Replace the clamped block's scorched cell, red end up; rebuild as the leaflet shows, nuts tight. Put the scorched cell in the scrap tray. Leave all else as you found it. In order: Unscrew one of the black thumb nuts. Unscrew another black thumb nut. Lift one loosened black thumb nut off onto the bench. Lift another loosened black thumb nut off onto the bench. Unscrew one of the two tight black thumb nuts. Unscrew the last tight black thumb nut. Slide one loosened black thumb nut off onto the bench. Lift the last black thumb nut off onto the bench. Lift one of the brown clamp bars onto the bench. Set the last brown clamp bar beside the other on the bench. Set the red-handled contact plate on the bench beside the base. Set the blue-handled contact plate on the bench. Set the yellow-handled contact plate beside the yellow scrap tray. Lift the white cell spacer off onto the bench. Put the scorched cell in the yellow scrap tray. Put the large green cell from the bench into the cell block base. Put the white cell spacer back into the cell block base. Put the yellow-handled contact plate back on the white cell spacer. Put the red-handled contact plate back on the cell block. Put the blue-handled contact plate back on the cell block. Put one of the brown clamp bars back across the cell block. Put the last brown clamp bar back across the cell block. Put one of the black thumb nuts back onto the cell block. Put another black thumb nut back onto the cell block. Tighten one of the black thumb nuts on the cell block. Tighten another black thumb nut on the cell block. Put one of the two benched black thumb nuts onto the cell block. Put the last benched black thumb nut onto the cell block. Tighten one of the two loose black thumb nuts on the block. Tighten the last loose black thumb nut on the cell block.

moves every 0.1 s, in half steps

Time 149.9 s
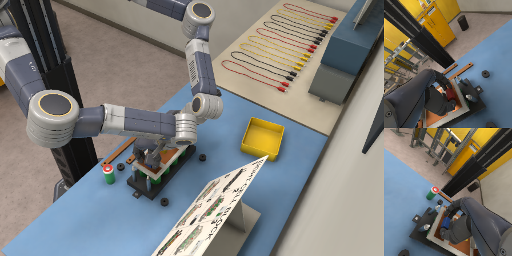C547 R479696395500600500417500556030t515524624i524570625m506568625r490540566l479539560e437617362 L498697424500600500583500444030t515476624i523432625m506430625r490460566l479461559e512621476

Rt500503500i500496500m500495500 Li500504500m500504500
Rt500503500i500496500m500496500 Lt500496500m500504500
Rt500499500i500496500m500501500 Lt500501500i500499500m500504500
Ri500496500 Lm500504500
Ri500495500 Lt500496499i500502500m501500500
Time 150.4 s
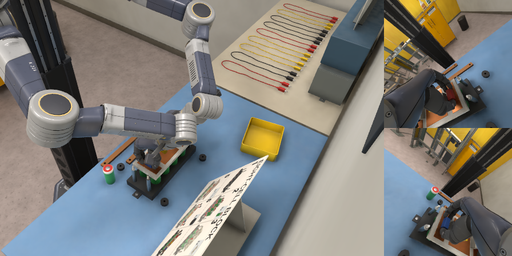C547 R479696395500600500417500556027t515524624i524565625m506567625r490540566l479539560e437617362 L498697424500600500583500444027t515476624i523433625m506435625r490460566l479461559e512621476

Rt500504500i500499500m500498500r500500499 Lt501489498i500505499m500501499r500500498l500500499
Rt501509499i499498499m500495499r500500497l500500498 Lr500500497l500500497
Rt501508499i499499499m500496499 Lt500493499m500503499
Rt501508499i499496499m500496499r500500497l501500497 Lt501493498i499505499m500504499r500500497l501500497
R497500501t500508498i500495499m500495499r500500497 Lt501491498r500500497l501499498
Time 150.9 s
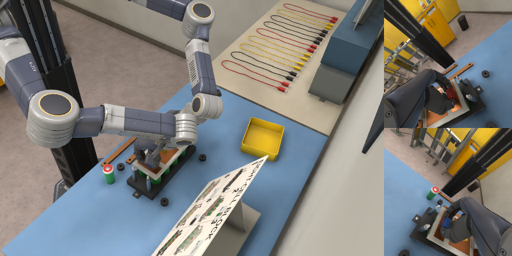C547 R479696395500600500417500556024t515526625i523564625m506565625r490540563l479539557e437617362 L498697424500600500583500444024t515473624i524434625m506434625r490460562l479461556e512621476

Rt500510498i500494499r500500497l501501497 Ll501499498
Rr500500497 Lr500500497l500500498
Rr500500497l500500498 Ll500500498
Rm499495498l500500498
Rr500501497l500500498 Lr500499497l500499498
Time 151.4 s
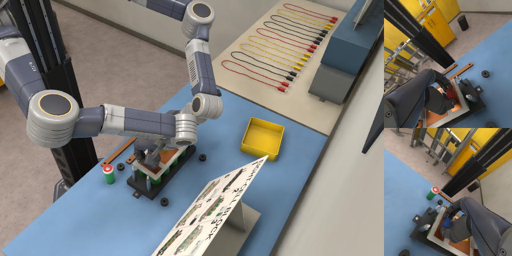C547 R479696395500600500417500556022t515526624i524562625m506565625r490540559l479540553e437617362 L498697424500600500583500444024t515472624i524434625m506434625r490460559l479460553e512621476

Rt501512497i499495498m500493497l500501498
R497494501m500492497 L497494503
R497486501t501512497i499497499r499501499l500501499 L497486503
R499478502i499499500m500491497l500501499 L499478502r499499499l500499499
R499472504r500501499e503482497 L499472502t501491498i499507498m500504498
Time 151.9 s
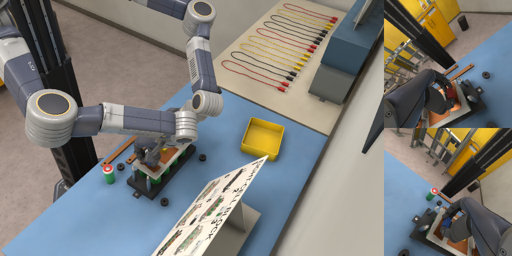C547 R479693395500600500417500556020t516528624i523560624m506565625r490542557l478541551e436616362 L498693424501600500583500444022t515471624i524433626m506436624r490458556l478458551e513620477

R487472500500508500500e489482485 L502470505500492500500
R469478491500526500500t499513497i500497499m500490496r500502499e459492466 L511470511500476500500t502490498i499509498r500499499
R446486484500546500500t499514496e422498445 L523476519500456500500t503488497i499510498m500502500e518492549
R424492476500564500500m499489496e384502433 L537484527500436500500t503486496i498510497r500499500e520498573
R409494470502580501500e349502435 L545490534500422500500i498511497m500502500e518506594
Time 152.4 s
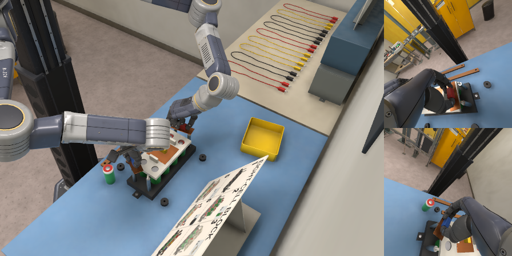C547 R466689391500600499446501584018t516529624i523559624m506565626r490543556l478542551e420613350 L505688428501600501598500481019t515470624i524433626m506439624r490457556l478458551e517618489

R399496469503590499500e321502448 L550494538498412499500i498512497m500502500e510510610
R393502466500592500500e305500472 L553500541498408499500e500514613
R393508466500592500500e305498502 L553508541500406500500e489518609
R399524469502588501500e316502529 L552528539500408500500i497513496e478528599
R406546471502582501500t498512497i499500500m500488495e341510549 L550554538498414499500e468538584
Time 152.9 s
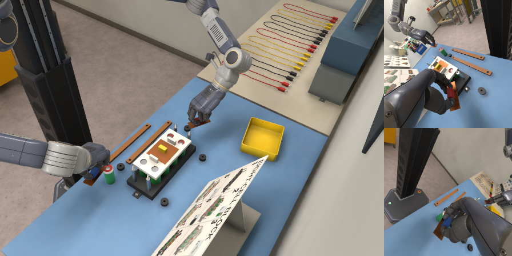C547 R438693382500600500529500596018t516529624i523559624m506566626r490543556l478542551e368613346 L520692439501600501578499563019t514470624i524433626m506440624r490457556l478458551e516622519

R427564477502566501500 L540574530498432499500e468544558
R452574484500542500500 L527582519498458499500e475544522
R472570489499524502500 L515576510500478500500e483538500
R487556495499512502500 L507558505e488528491
R494536500 L501534503501498498500e495516492
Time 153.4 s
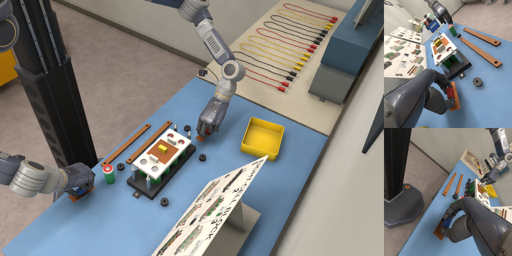C547 R428711378500600501556500583018t515529624i523559624m506565626r490543556l478542551e350621356 L526711442500600500556500583019t514470624i524433626m506440624r490457556l478458551e510633526

R496516500 L497514503
L497504503
hold
Rt497513496i501500500
Lt504487497m500499500
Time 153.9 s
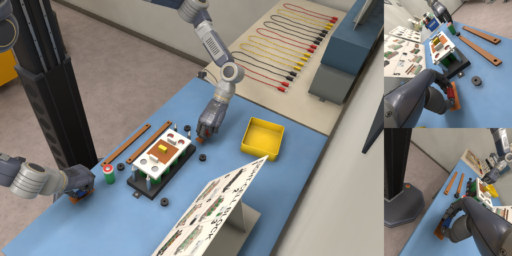C547 R428712378500600500556500583018t515529624i523559624m506566626r490543556l478542551e350622356 L526712442501600501556499583019t514470624i524433626m506440624r490457556l478458551e509634525

hold
hold
R497502501499488497500 L497500501497488501500
R497504503499478497500 L499504502497478501500
R497510503500478500500 L499512504500480500500
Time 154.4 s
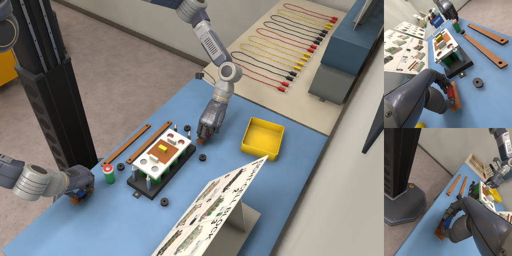C547 R428713378501600500547500588018t514529624i524559624m506566626r490543556l478542551e352623356 L526713442500600500547500588019t515470624i524433626m506439624r490457556l478458551e508635527

R497516501500482500500 L499516502500486500500
R497512501500490500500i500501501 L499514502
R499506502 L499508502
Rt499512497i499497499
hold
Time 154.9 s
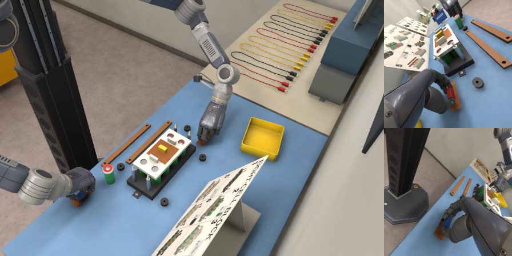C547 R428716378500600500541500591018t514528624i523558624m506565626r490543556l478542551e354625355 L526716442500600500543500590019t515470624i524433626m506440624r490457556l478458551e506637528

L497498501500498500500
Rt499513496i500499500m500488495
L499500502
Lt503490497i499510497m500499501
Lt501497499i500503499
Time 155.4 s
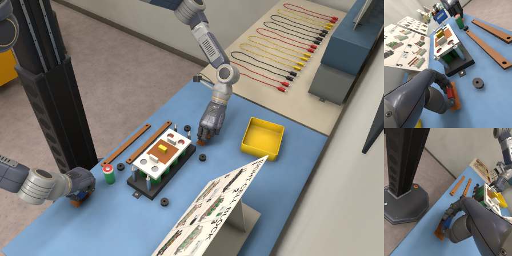C547 R428716378500600500542500591018t514528624i523558624m506565626r490543556l478542551e354625355 L526716442500600500542500591020t515471624i524433626m506439624r490457556l478458551e506637528

Lt500501500i500499500m500499500
Lt500502500i499498500m500498499
Lt500503500i499497500m500496500
Lt500504500i500496500m500495500
Lt500508500i500493500m500490501r500500503l500502504
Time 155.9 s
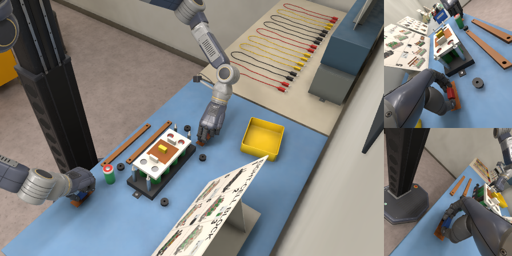C547 R428716378500600500542500591018t514528624i523558624m506565626r490543556l478542551e354625355 L526716442500600500542500591029t515475624i523429626m506434624r490457556l478458551e506637528

Li500496500m500491501r500501504l500501503
Lr500502507l501502506
Ll501500503
Lm500499500r500500503l500500503
Ri500501500m500487495 Lr500500502l500500502
Lr500500502
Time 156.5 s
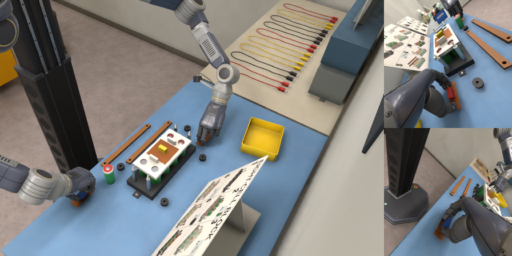C547 R428716378500600500542500591018t514528624i523558624m506565626r490543556l478542551e354625355 L526716442500600500542500591040t515481624i523425626m506426625r490459564l478460558e506637528

L499494502
L497486501l500500501
L497480501r500501501e507486505
L499476502e509482504
L497464501l501501501
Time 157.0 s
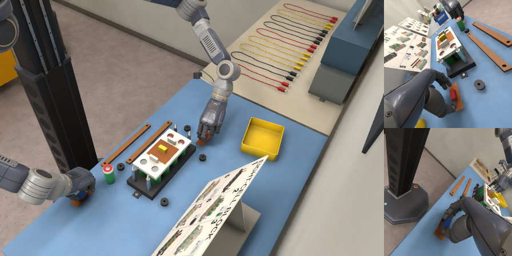C547 R428716378500600500542500591018t514528624i523558624m506565626r490543556l478542551e354625355 L526712442500600500542500591040t515481624i523425626m506426625r490460566l478460559e508634529

L494450498
L483426489500502500500
L470408476500504500500e523450502
L448414455500506500500e526452486
L426434436500508500500e527466463
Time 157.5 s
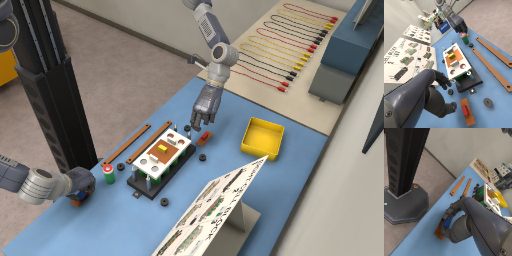C547 R428716378500600500542500591018t514528624i523558624m506565626r490543556l478542551e354625355 L517691435500600500546500589040t515481624i523425626m506426625r490460566l479461560e512624530

L411462424500510500500e525480443
L406484420500512500500e524490426
L408496421497510501500e519496422
L416500428497510501500e512500421
L435504446500508500500
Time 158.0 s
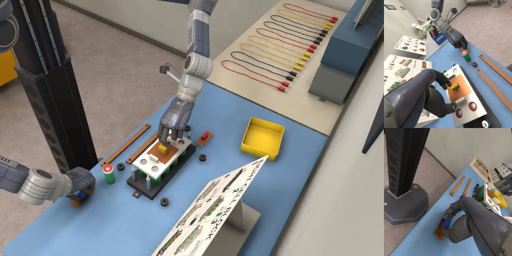C547 R428716378500600500541500591018t514528624i523558624m506565626r490543556l478542551e354625355 L493688413500600500554500584040t515481624i523425626m506426625r490460566l479461560e518621511

L454508464500504500500
L475506482498502499500
L491504496
hold
hold
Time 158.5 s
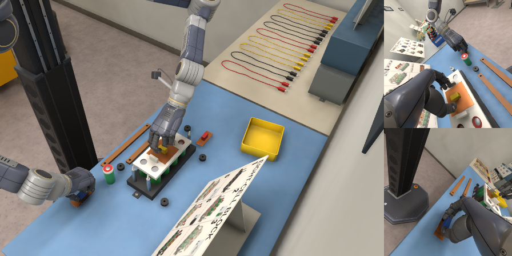C547 R428716378500600500542500591018t514528624i523558624m506565626r490543556l478542551e354625355 L489689410500600500556500583040t515481624i523425626m506426625r490460566l479461560e518622505

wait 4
L500500504
hold
hold
L499498504
hold
L499500502t500496500i500505499m500503500
